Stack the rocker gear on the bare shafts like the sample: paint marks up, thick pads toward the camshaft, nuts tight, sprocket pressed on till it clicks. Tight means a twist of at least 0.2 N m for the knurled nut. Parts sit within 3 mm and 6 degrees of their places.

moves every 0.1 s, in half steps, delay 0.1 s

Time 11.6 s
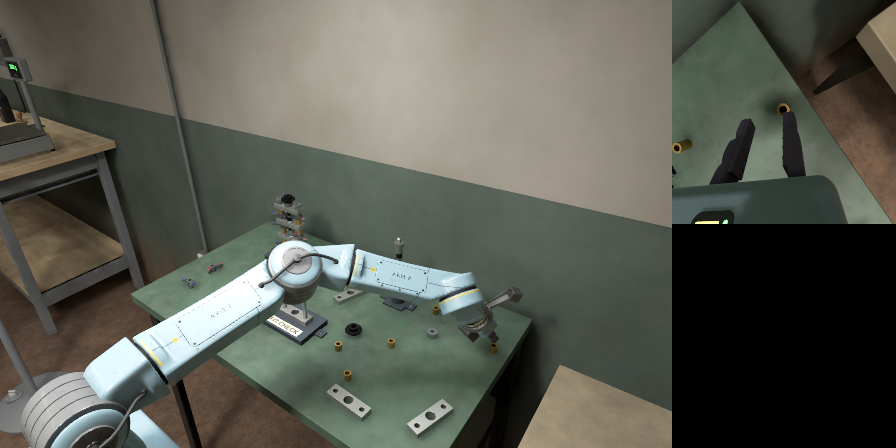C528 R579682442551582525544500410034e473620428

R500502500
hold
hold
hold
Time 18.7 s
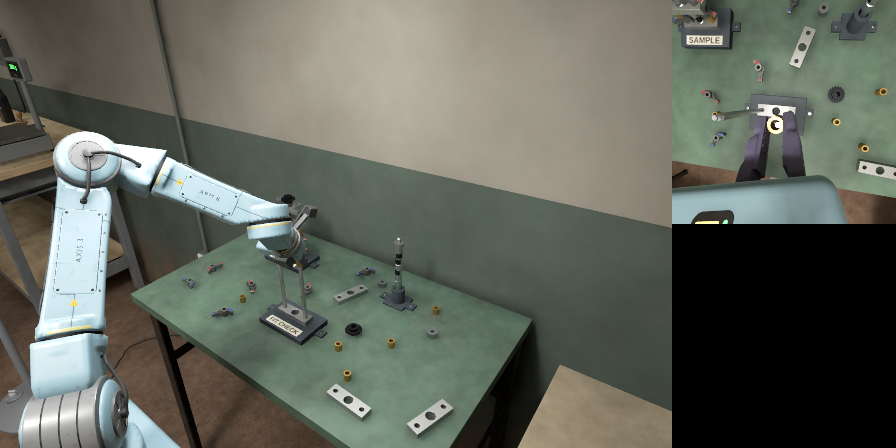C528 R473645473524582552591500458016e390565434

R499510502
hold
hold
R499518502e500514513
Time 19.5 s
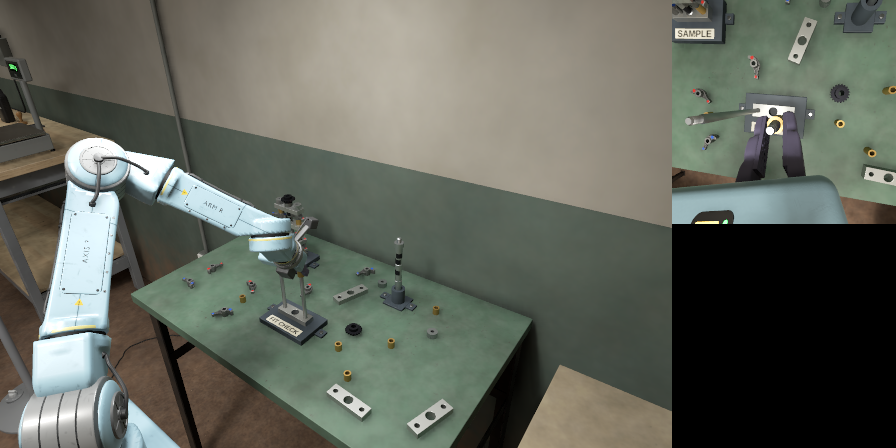C528 R473656473524582552591500458016e392572440

R499584502e515558544
R499584502
R499576502
R499564502
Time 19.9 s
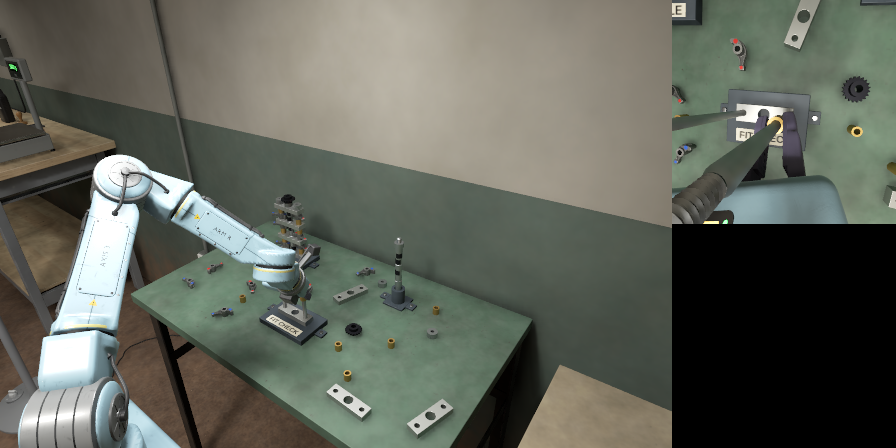C528 R473673473524582552591500458015e396584449

R499550502
R499536502
R499524502
R499512502
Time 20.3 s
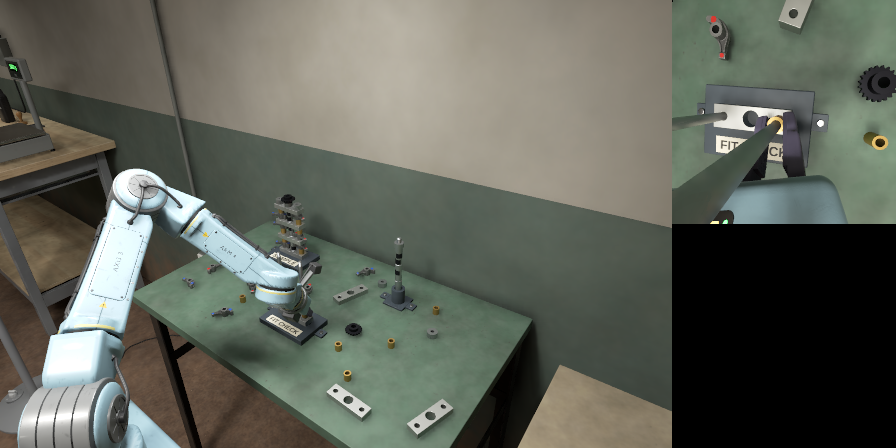C528 R473683473524582552591500458015e398590452

hold
hold
R502506501497500501540
R505502498497500501540
R505498498500500500540
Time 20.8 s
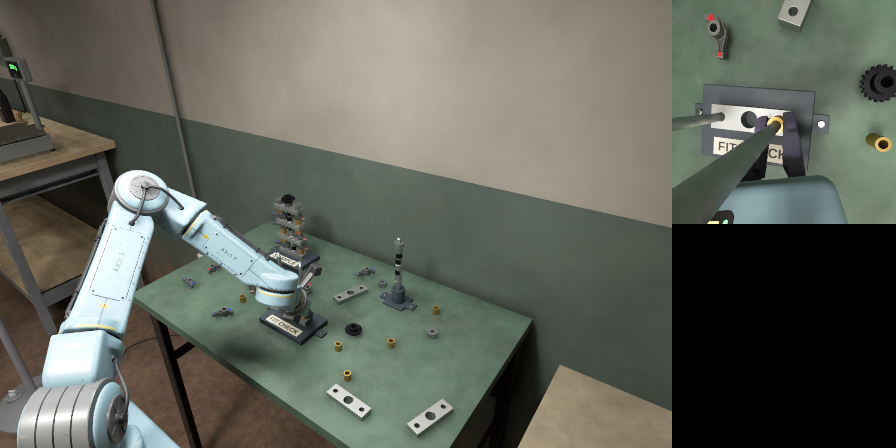C528 R473684473523582552591500458021e398590452

R504494497500500500540
R497484492500500500532
R491468481
R483442466500496500500e480452473
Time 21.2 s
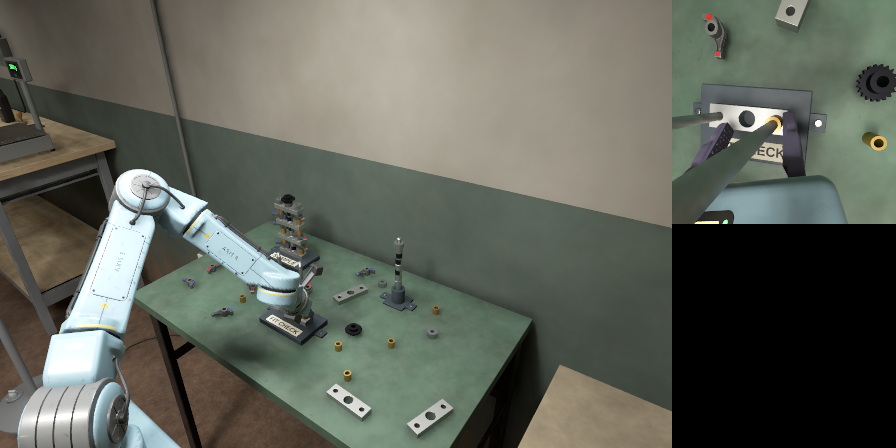C528 R473681472524582552591500458072e397586450

R471426462500492500500
R447430482500486500500
R422444510500478500500
R404468539500474500500
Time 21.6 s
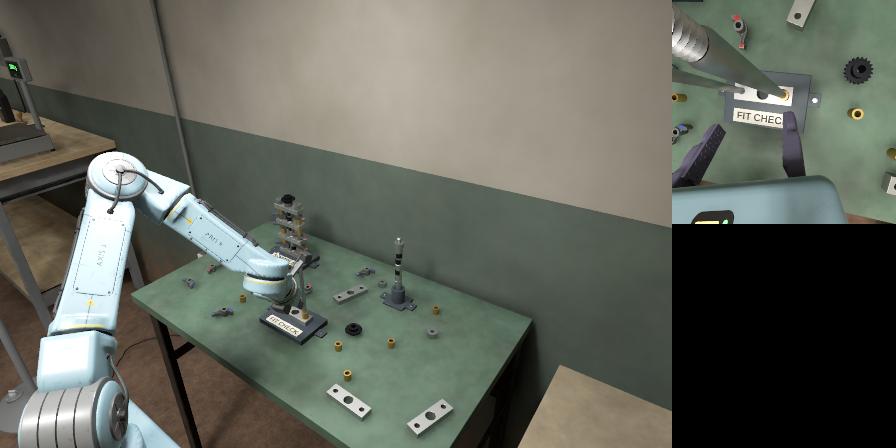C528 R464667466519582554594500466072e388573441

R399488554500472500500e431490477
R397508560500470500500e436508490
R398520558500470500500e444514496
R405538552500472500500e453526507
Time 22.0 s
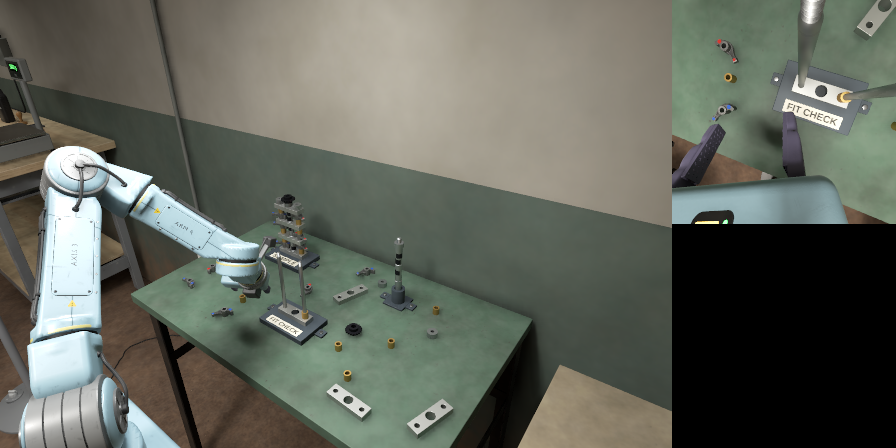C528 R442665478507582557599500487072e374573438

R413554543500474500500e459540516
R434558533502482501500
R451558524502488501500
R473548511500492500500
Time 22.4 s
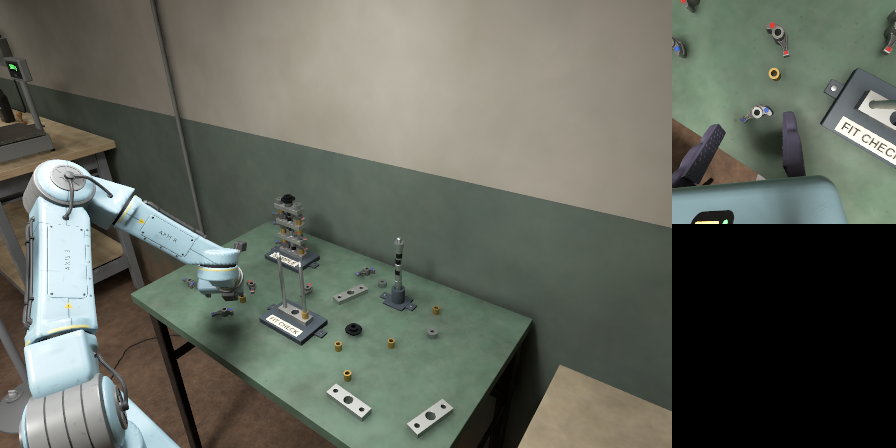C528 R426676487498582557600500503072e367582442

R487534505
R497518501
R500508500
R500502500
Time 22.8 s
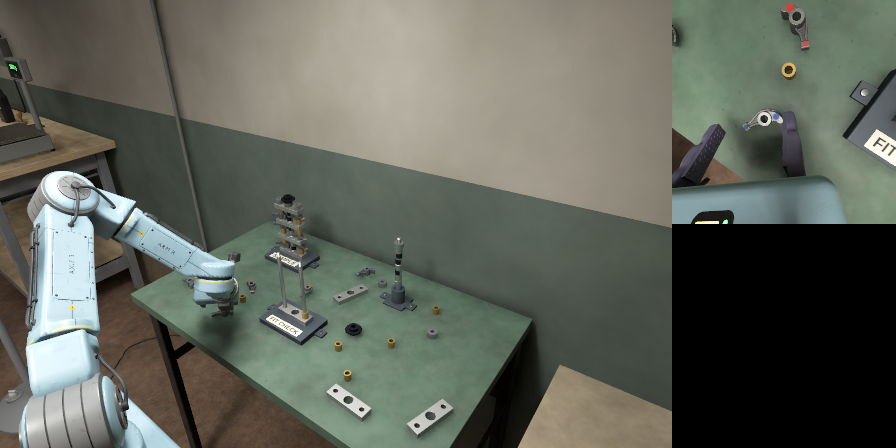C528 R423683488497582557600500506072e367586444

hold
hold
R499512497500506500500
R496524494500510500500
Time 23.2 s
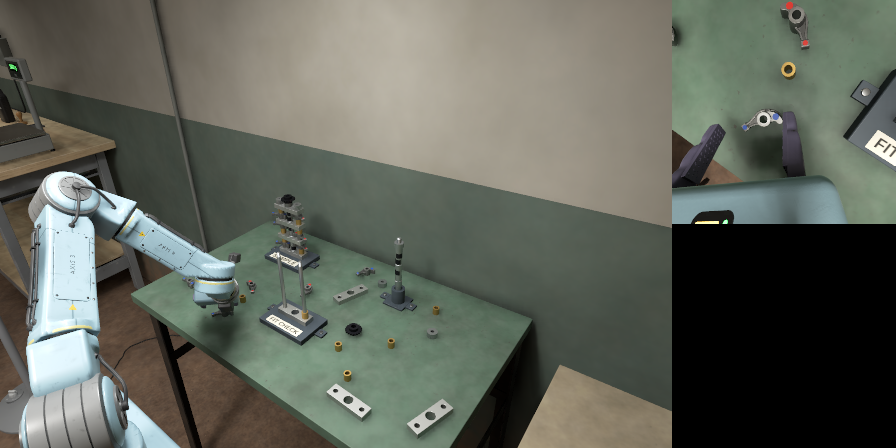C528 R423684488498582557600500504072e366586444

R495528496500508500500
R498526499
R500522500
R500516500
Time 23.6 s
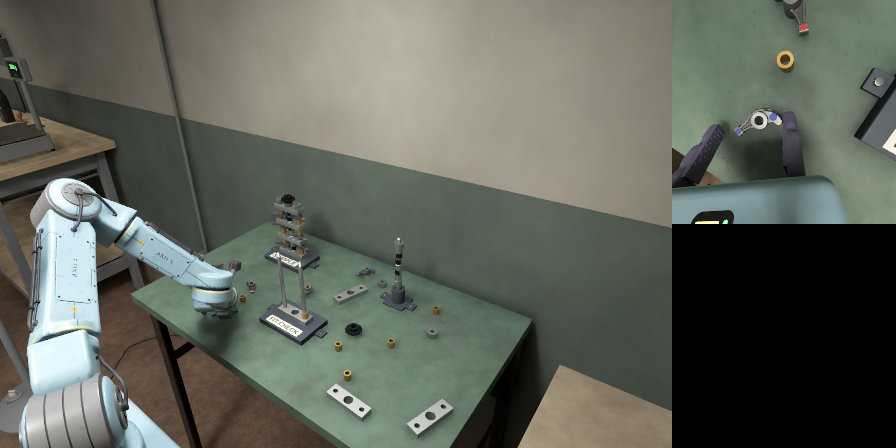C528 R422690487500582557600500501072e365591446

hold
R500502500
hold
hold
R500500500500500500460
R500500500500500500460
R500500500500500500460
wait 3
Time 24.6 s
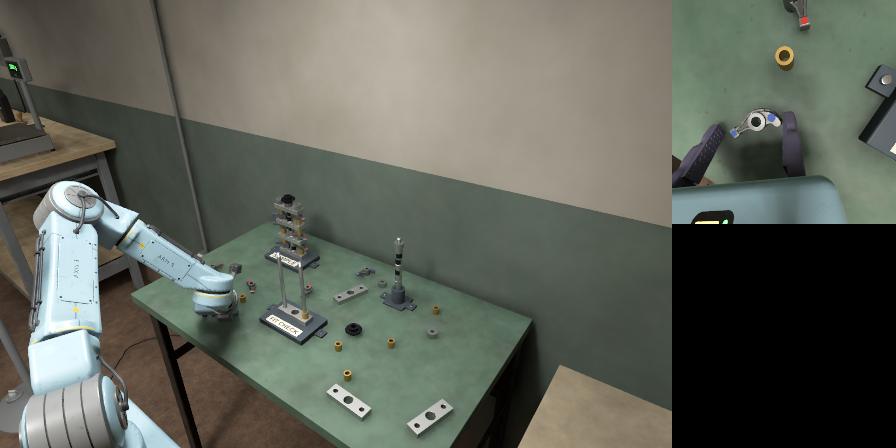C528 R422691487500582557600500501072e365592447

R500500500500500500460
R500500500500500500460
R500500500500500500490
R500500500500500500490
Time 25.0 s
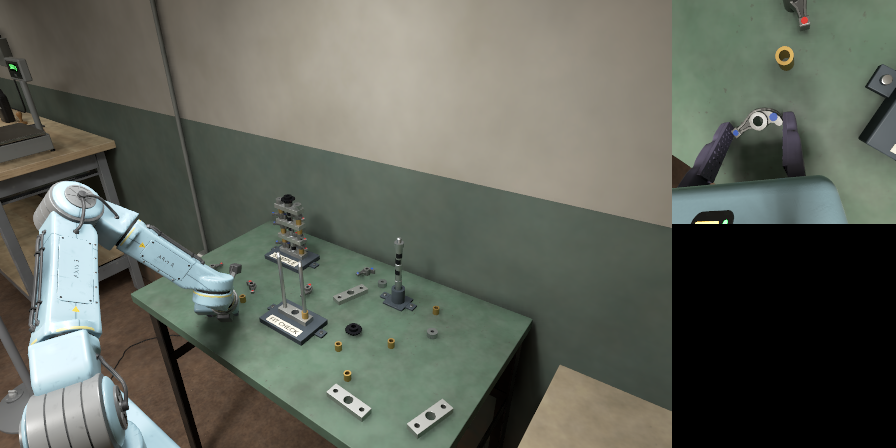C528 R422691487500582557600500501058e365592447

R500488500500500500490
R501468498
R511442496500506500500e497456474
R528420493500518500500e500440462
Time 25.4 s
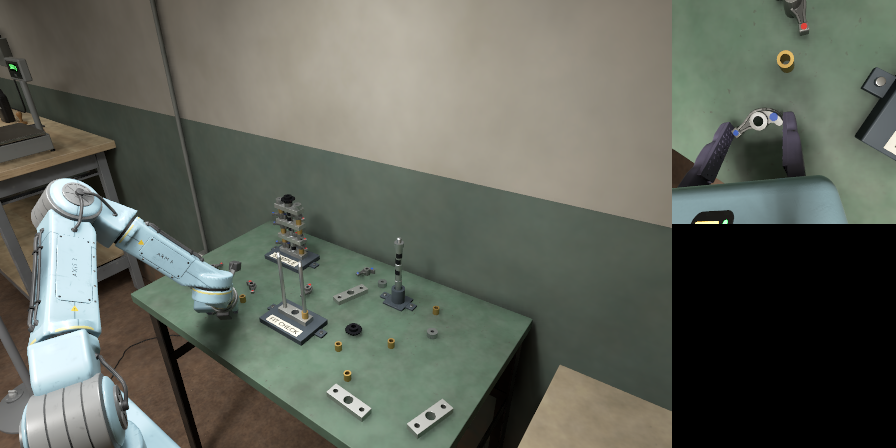C528 R423686487500582557600500500058e365586443

R545408488500530500500e508430455
R559404482500538500500e512426450
R565406480500544500500e513432449
R569404479500548500500e514436447
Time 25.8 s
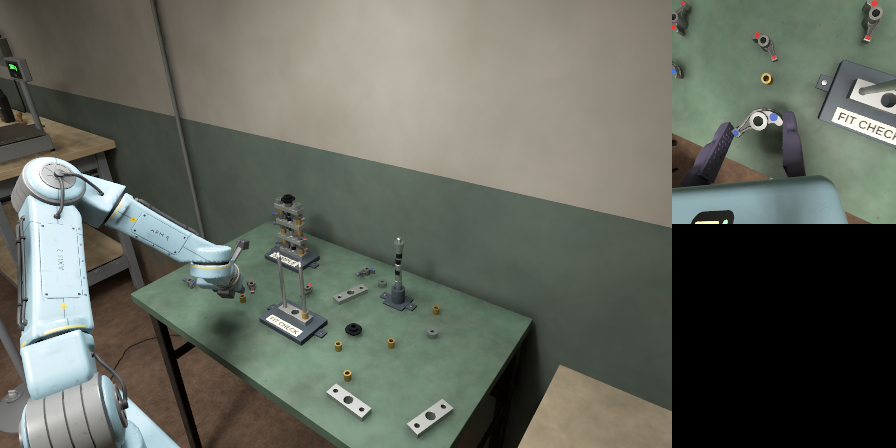C528 R433666484513582556597500477058e367570433

R569404479500548500500e516444448
R568406481500546500500e513452453
R561414482500538500500e510466465
R554430483500528500500e507482481
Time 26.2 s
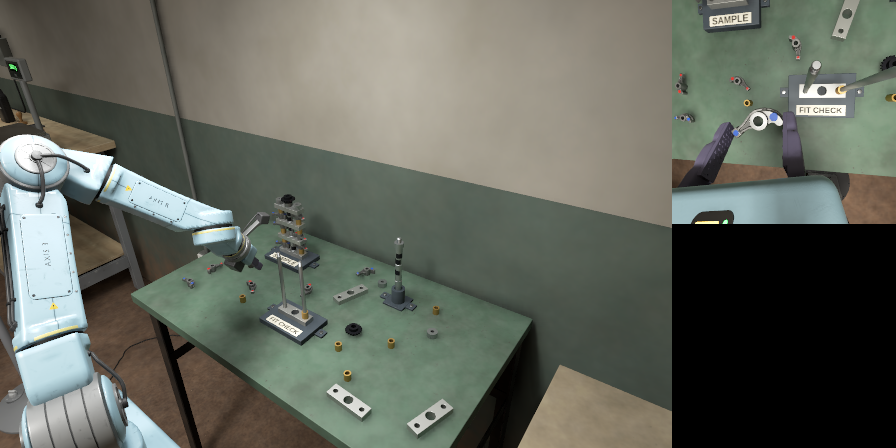C528 R448645479531582548583500445058e370560423

R542458486500516500500
R528490493500508500500
R515508496
R507508499
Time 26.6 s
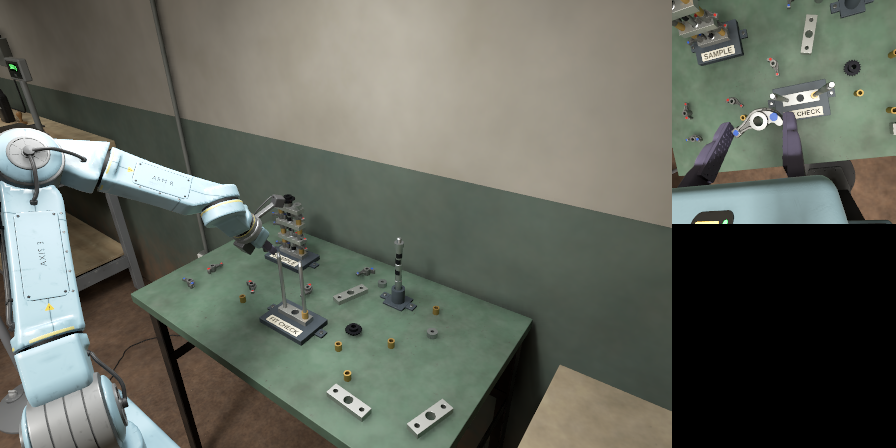C528 R456639477536582544577500436058e372559423

hold
R500502500
hold
hold
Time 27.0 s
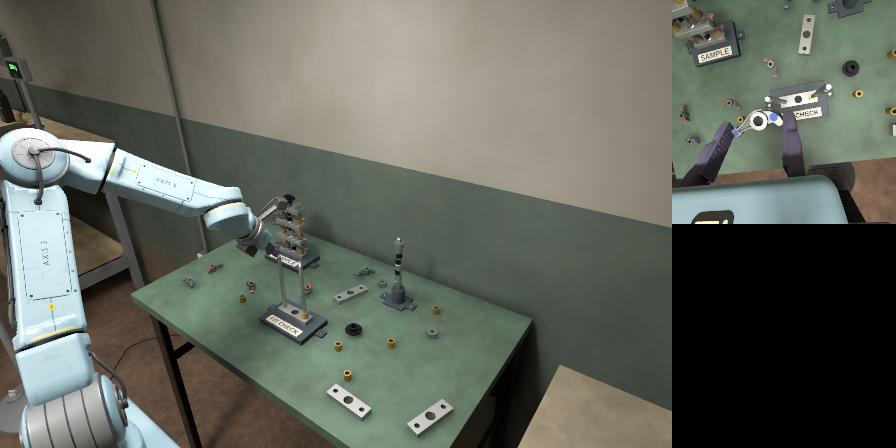C528 R457639477536582544577500436058e373559423

hold
R501500503
R505500504
R508500506
R510500507
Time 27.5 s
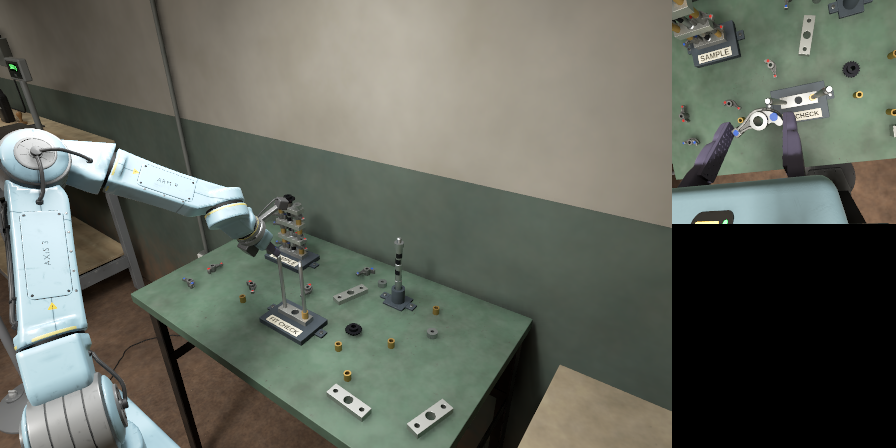C528 R458640477536582544577500436058e373560424

R510500507
R508500506
R508500506
R508500506
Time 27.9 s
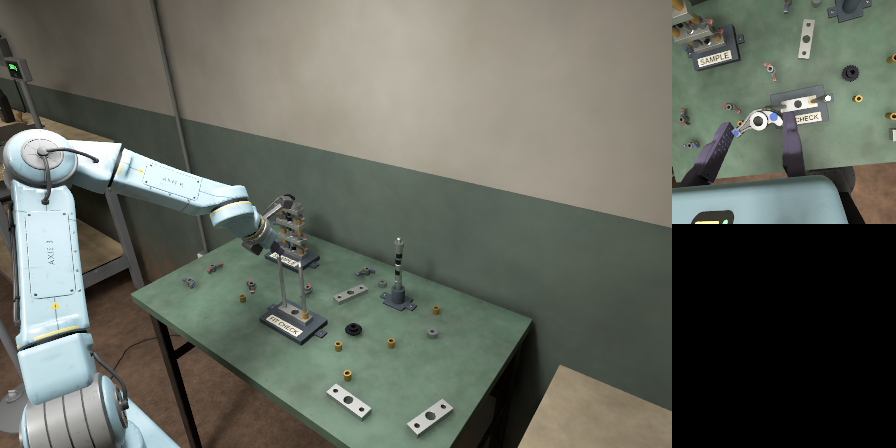C528 R460640479536582544577500436058e375561426

R508502506500502500500
R506504505
R503508504
R502508501
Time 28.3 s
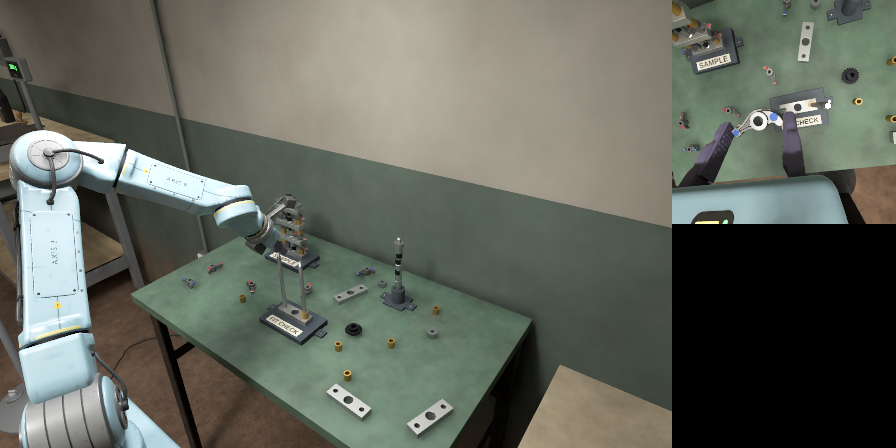C528 R461641480537582544576500435058e376562427

R500510500
R500510500
R500510500
R500512500
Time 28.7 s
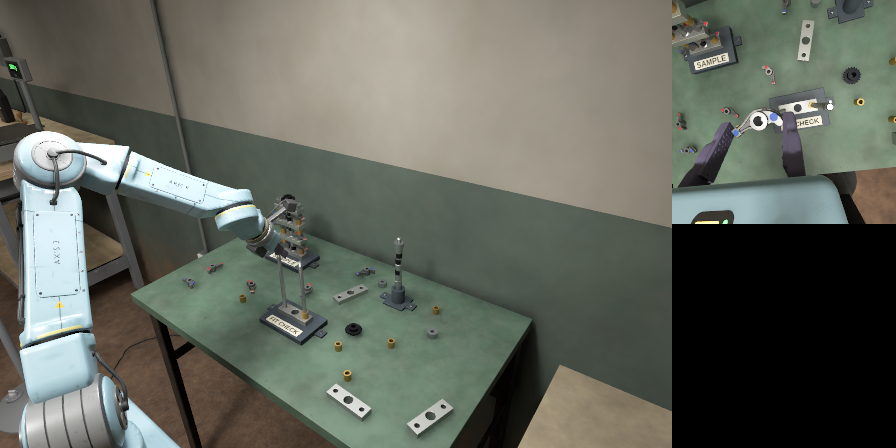C528 R461643480537582544576500435058e376562428

R500512500
R500510500
R500510500
R500510500
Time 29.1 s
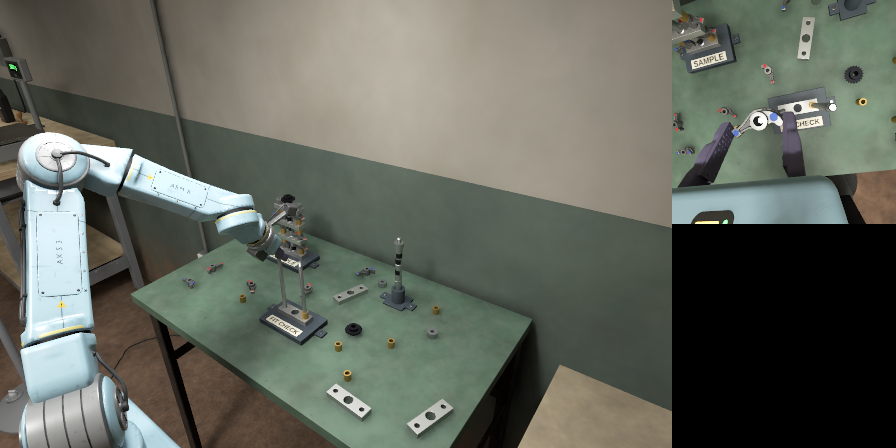C528 R461645480537582544576500435058e377563429

R500508500
hold
hold
hold
R500516500
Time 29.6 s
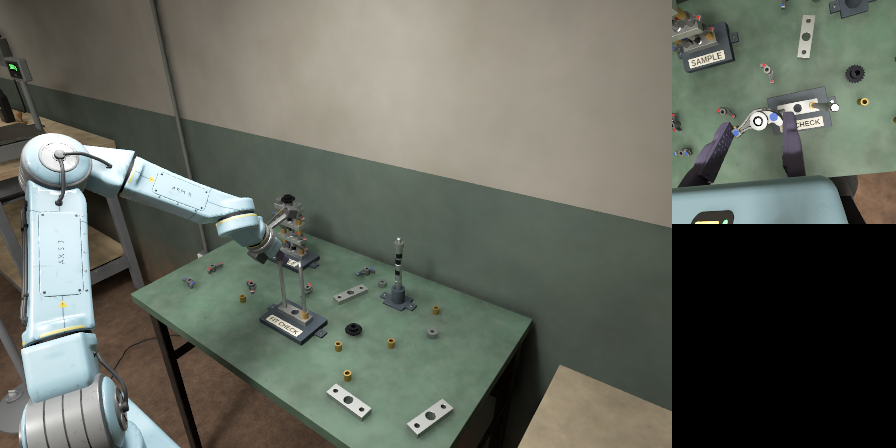C528 R461647480537582544576500435058e377564430

R500534500
R500556500e503532532
R500570500
R499580502
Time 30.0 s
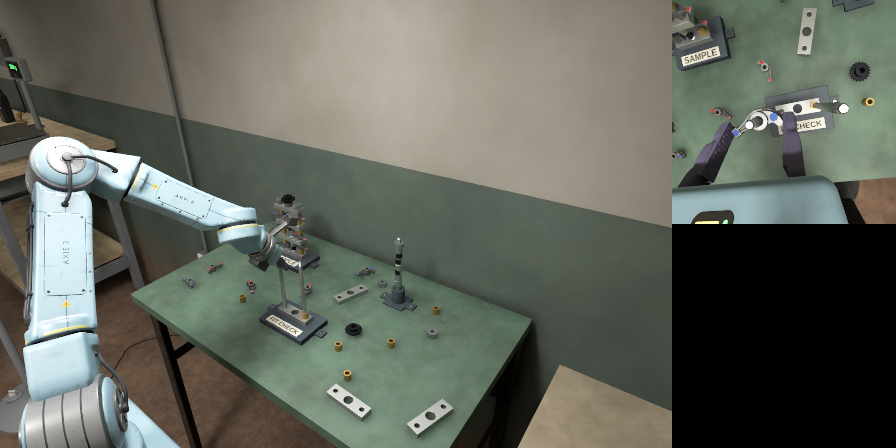C528 R461656480537582544576500435058e378570436

R500582500
R500582500
R500574500e496566542
R500562500
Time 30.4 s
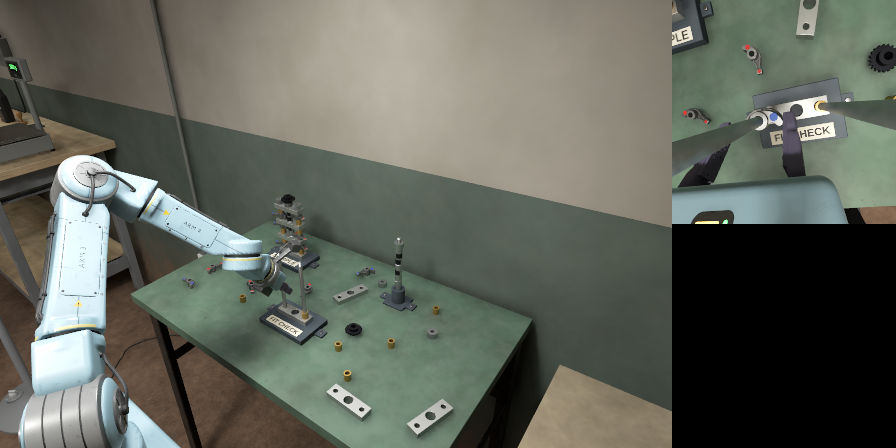C528 R461673480537582544576500435058e379583446

R500550500
R500534500
R499524502
hold
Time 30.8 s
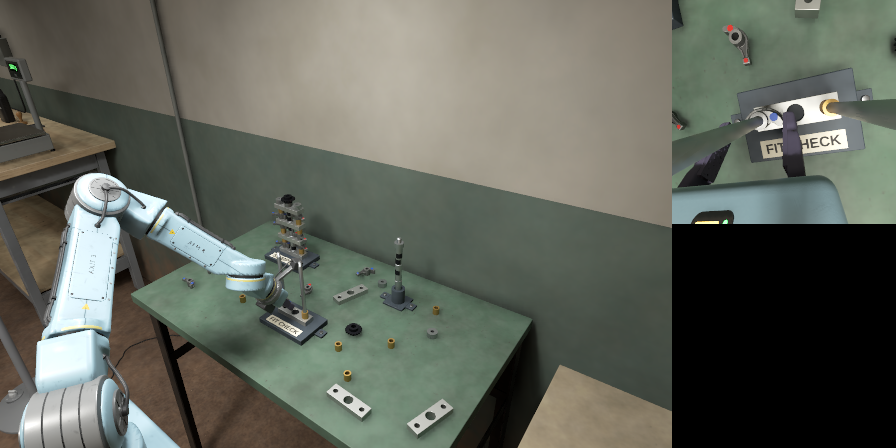C528 R461683480537582544576500435058e379591450

R500504500
hold
hold
R503502499498500499511
R504500495
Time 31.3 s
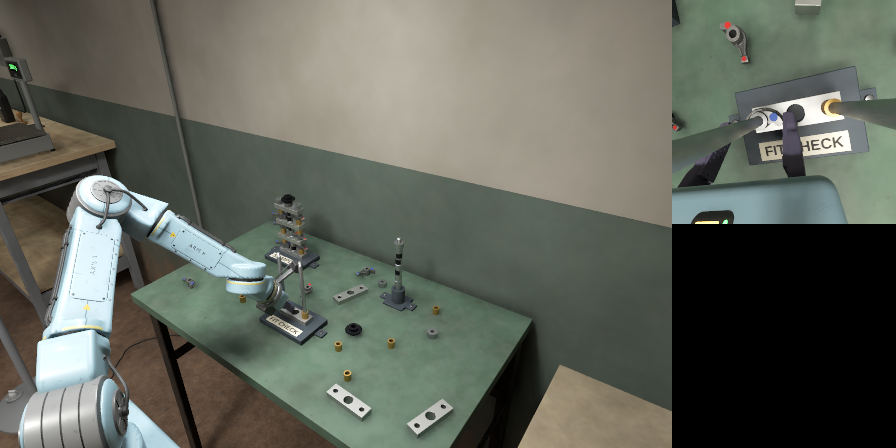C528 R461683480537582544576501435058e379591450

hold
R502496496
R494486493
R488470483
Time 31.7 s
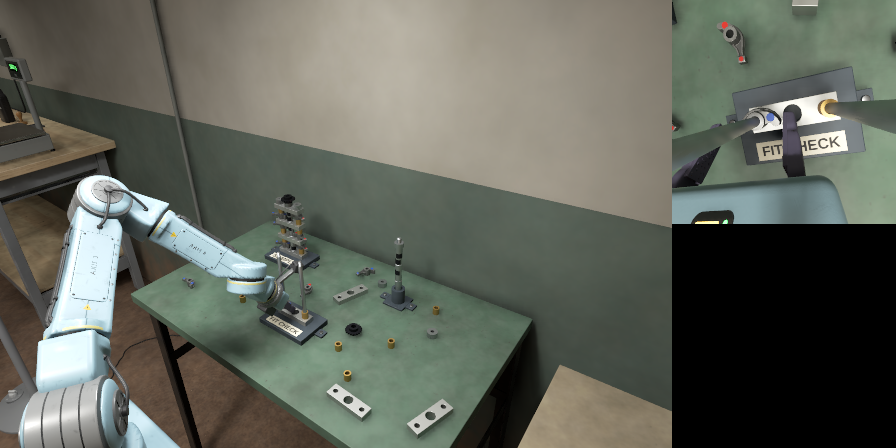C528 R462683479537582544576500435069e379590450

R476448471
R468432465
R452434480500498500500e460436444
R439448507500496500500e454450447
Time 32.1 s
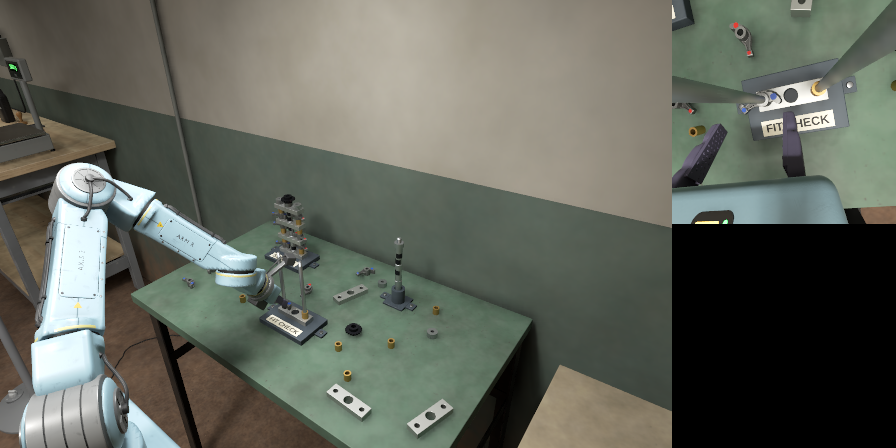C528 R456671473537582544576500435069e372577440

R432474546500494500500e457474464
R432496574500492500500e467496485
R430500589500488500500e476502491
R431496587500488500500e486502493
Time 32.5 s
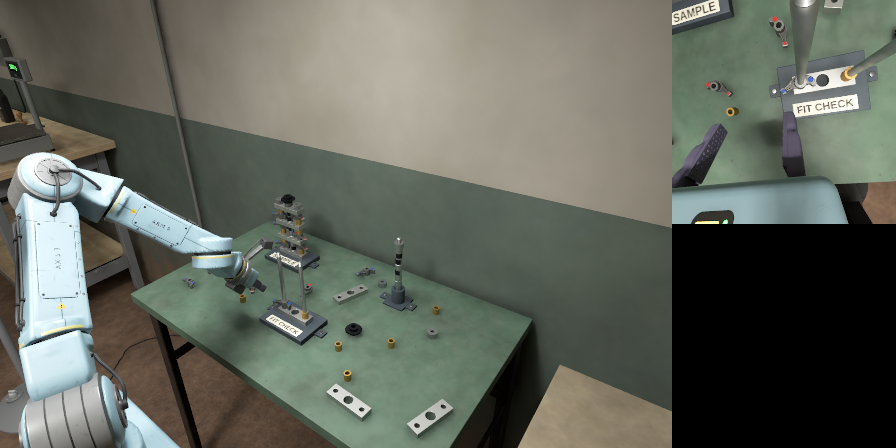C528 R441666485534582546580500440069e365574435

R443516575500488500500e485520508
R453544562500488500500e481546526
R471564537500492500500
R489566515500494500500
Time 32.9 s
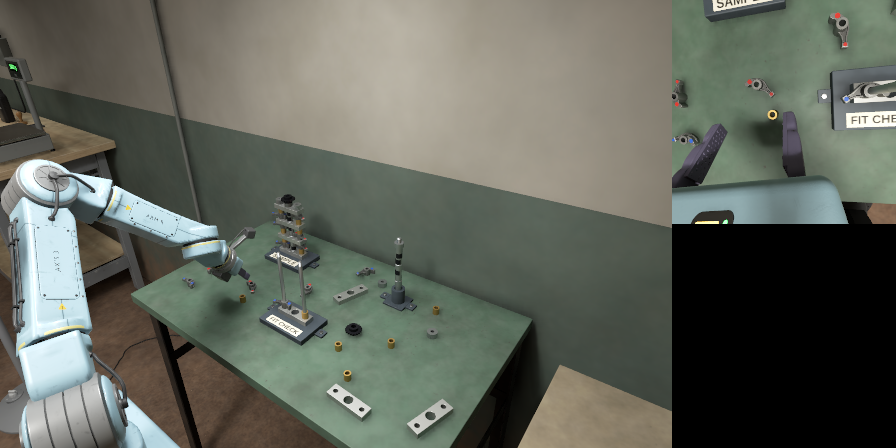C528 R430672500530582549585500447069e361582439

R498552504
R500534500
R501518498
R501508498
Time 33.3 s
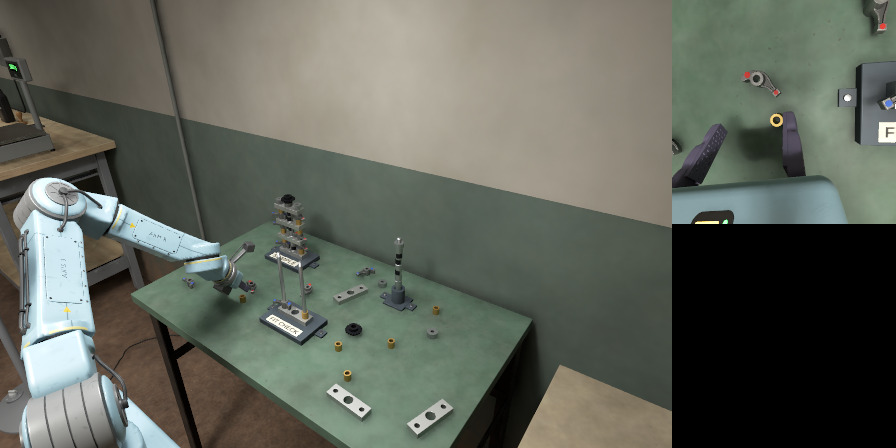C528 R429682501530582549586500449069e360589443

hold
hold
hold
R496512503500500500460
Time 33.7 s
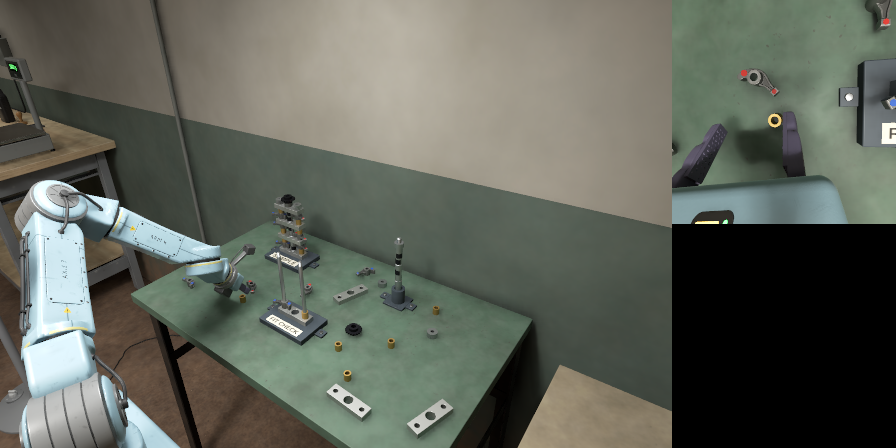C528 R429683501530582549586500449069e359589443

R493526506500500500460
R496532505500500500462
R500528500
R501522498
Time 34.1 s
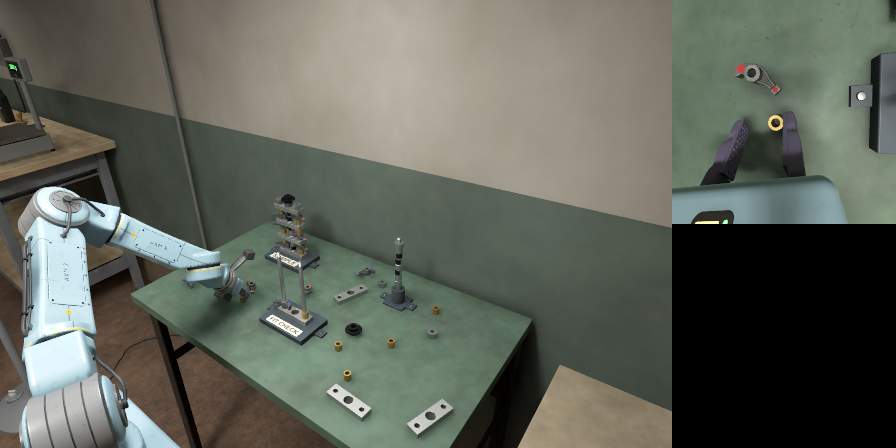C528 R429689501530582549586500449029e358595445

R500516500
hold
R500502500
hold
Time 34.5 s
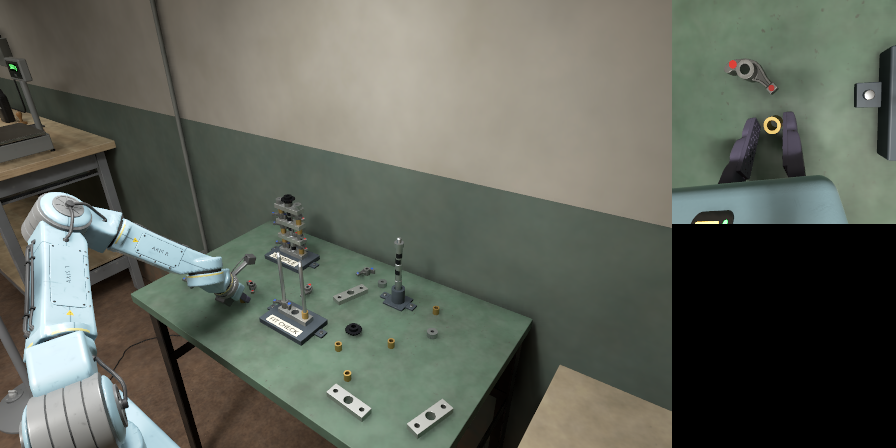C528 R429691501530582549586500449028e358597446

hold
hold
hold
R500500500500500500472
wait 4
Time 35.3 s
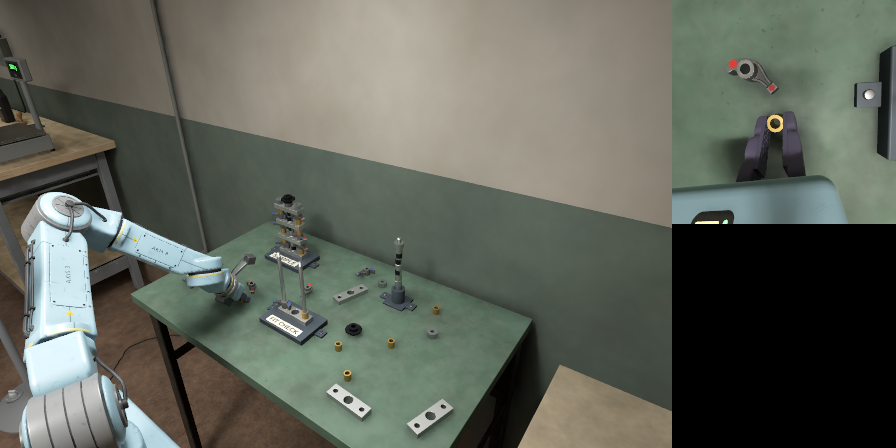C528 R429691501530582549586500449015e358597446

hold
R500488500
R500468500
R508442493e512448479
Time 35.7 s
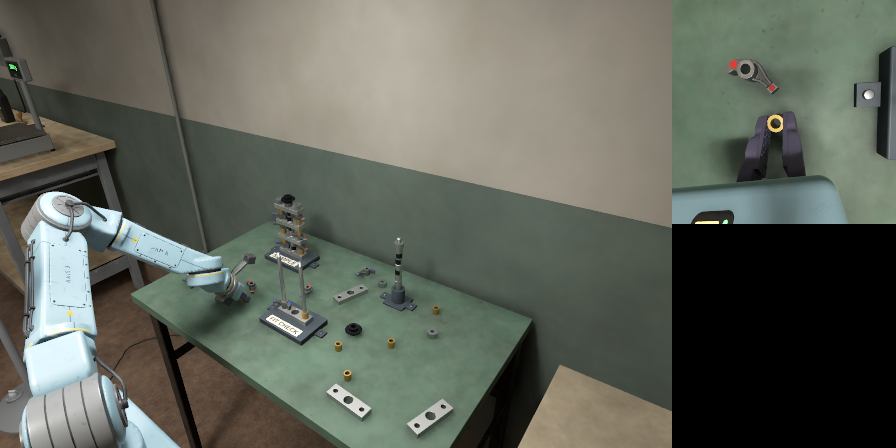C528 R428689501530582549586500449015e358594445

R524420482500504500500e521430470
R537406473500506500500e533416462
R547404465500508500500e540414457
R554404461500510500500e542418453
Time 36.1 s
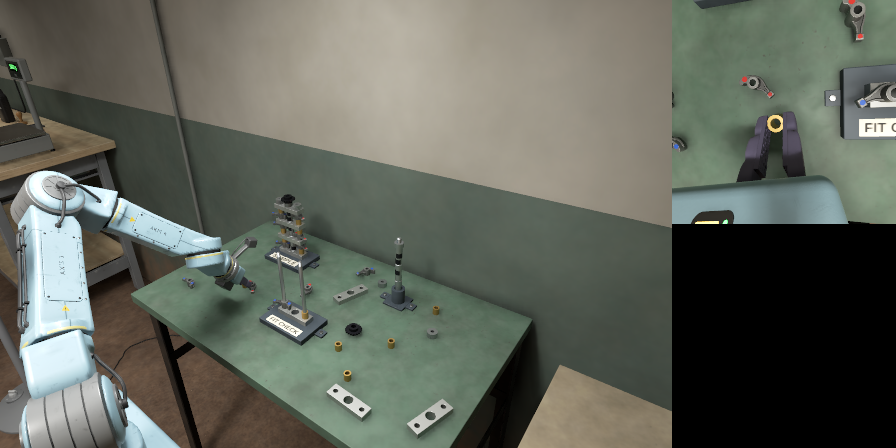C528 R434671497531582549584500446015e365577437

R556406460500512500500e538426452
R556406460500512500500e531436453
R554406459500510500500e521448455
R551416462498508499500
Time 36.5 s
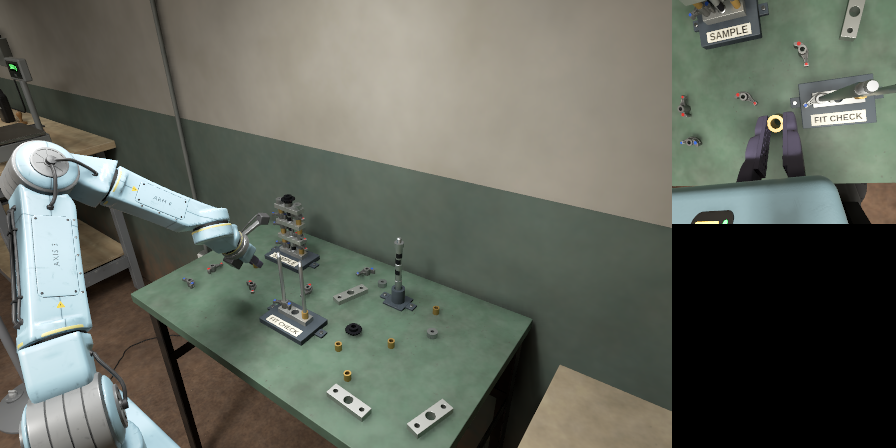C528 R446650488535582546580500440015e371562426

R547430467498506499500
R536460475500504500500
R524492482
R512510493
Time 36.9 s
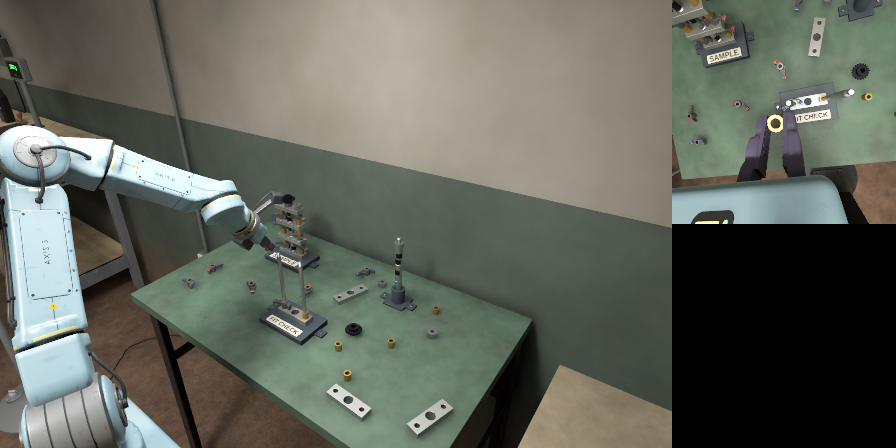C528 R455638481536582545577500436015e375557422

R505508498
hold
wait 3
R502500501
R505500504
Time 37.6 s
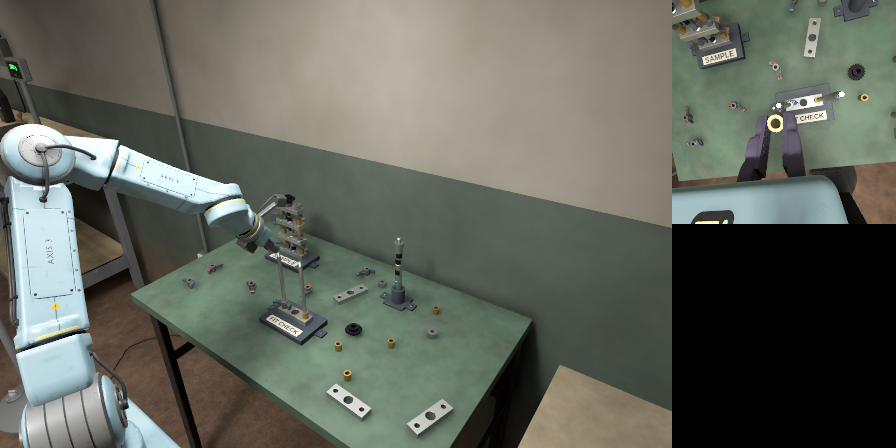C528 R456639481537582544577500436015e376557422

R507500508
R507502508
R507502508
R507500508
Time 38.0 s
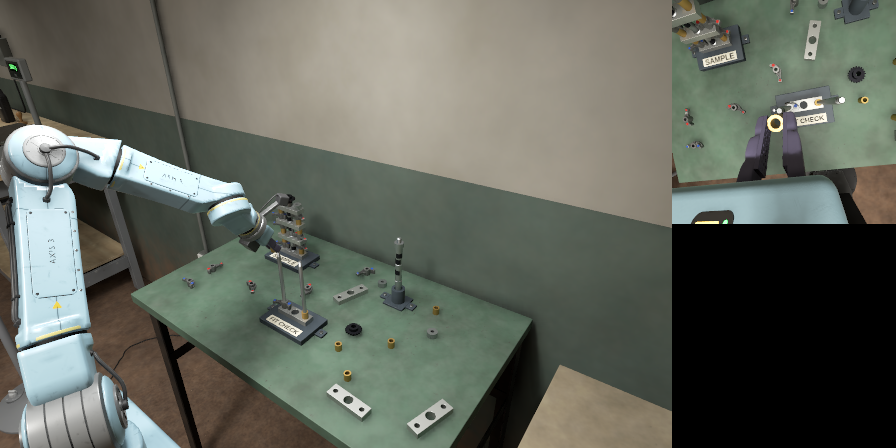C528 R458640482536582544577500436015e377559424

R507500508
R506504505
R503508504
R501510503
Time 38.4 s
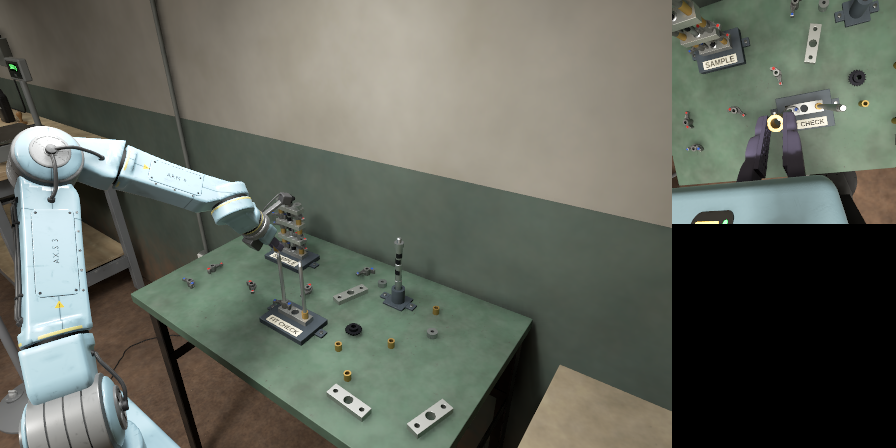C528 R459640483537582544577500436015e378559425

R500510500
R500510500
R500510500
R500512500
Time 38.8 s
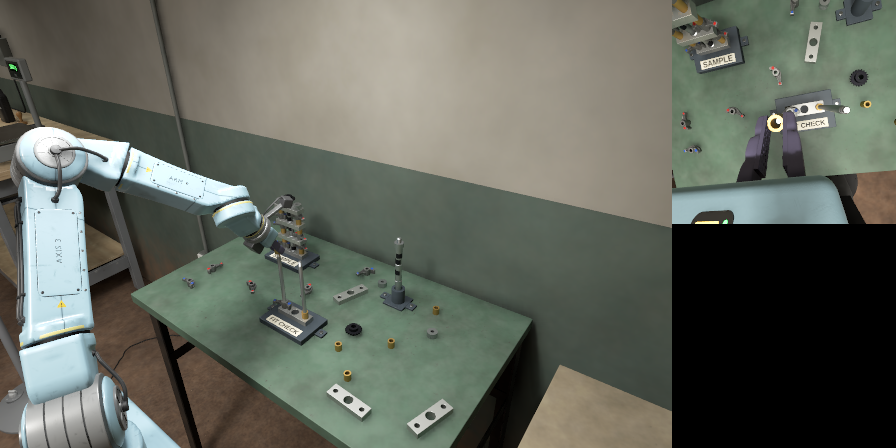C528 R459642484537582544577500437015e378560426

R501512498
R500510500
R500510500
R500510500
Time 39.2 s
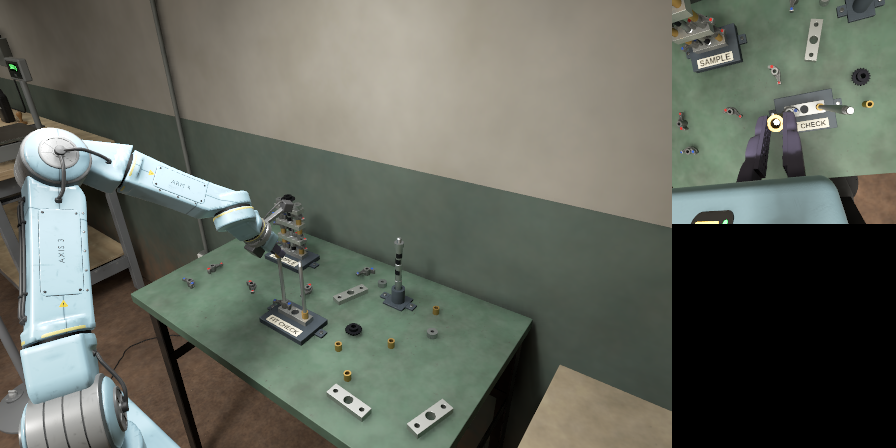C528 R459645484536582545577500436015e379561427

R500508500
hold
hold
hold
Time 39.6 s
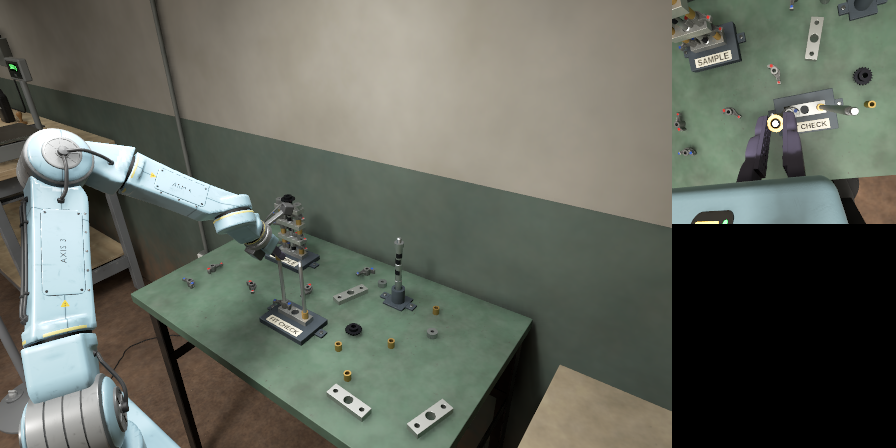C528 R459646484536582545577500436015e379561428

R500514500
R500530500
R500548500e503524526
R500562500
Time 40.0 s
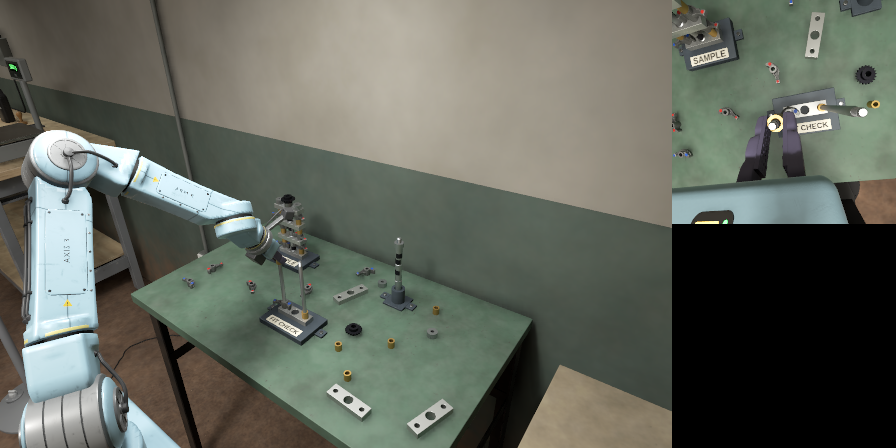C528 R459652484536582545577500436015e380564431

R500570500
R500574500
R500570500
R500564500
